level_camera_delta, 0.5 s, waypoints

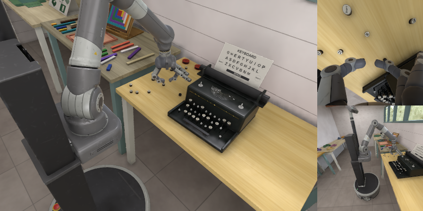R 81 708 991, 13 99 1, 98 -13 12, 22, tips 0 -24 158, 30 125 157, 0 22 160, -30 125 157. Base. Camera 784, 3 67 74, 100 -5 0

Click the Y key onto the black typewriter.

R565526476482405496500t500500500i500499500m500499500r500500500 B500500500
